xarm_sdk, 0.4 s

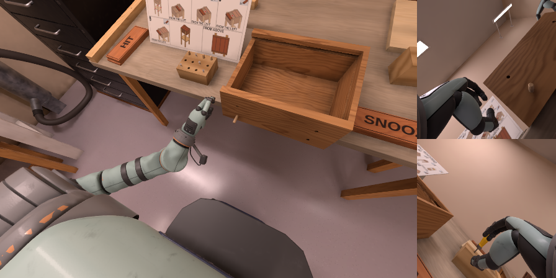R 568 -275 869, 68 19 -71, 68 18 71, 43, tips 13 12 105, 18 67 106, 4 67 105. L 456 199 783, 96 -12 -25, -23 18 -96, 10, tips 14 -23 91, 15 -56 92, 5 -36 62. Base. Head 27 50. Camera 220 35 1180, 30 29 -91, 43 -89 -15
right.set_servo_cartesian([567.7, -274.5, 868.6, 135.0, -0.4, 104.8])
right.set_gripper_position(449)
right.move_thumb(12.9, 11.6, 104.6)
right.move_index(17.7, 66.5, 105.6)
right.move_middle(4.0, 67.0, 105.5)
left.set_servo_cartesian([456.3, 198.6, 782.8, -104.8, 8.5, -99.3])
left.set_gripper_position(106)
left.move_thumb(14.0, -23.4, 90.9)
left.move_index(14.6, -55.8, 91.7)
left.move_middle(5.0, -36.3, 62.2)
base.move(0.0, 0.0, 0.0)
head.move(27.0, 49.9)

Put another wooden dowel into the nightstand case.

right.set_servo_cartesian([567.7, -274.4, 868.6, 135.0, -0.4, 104.8])
right.set_gripper_position(451)
right.move_thumb(12.5, 11.4, 104.6)
right.move_index(17.6, 66.7, 105.6)
left.set_servo_cartesian([523.0, 245.4, 809.4, -121.1, 4.6, -106.0])
left.move_thumb(13.9, -23.5, 90.9)
left.move_index(14.5, -55.8, 91.7)
left.move_middle(5.0, -36.3, 62.4)
base.move(-0.2, -0.1, 0.0)
head.move(26.9, 49.9)
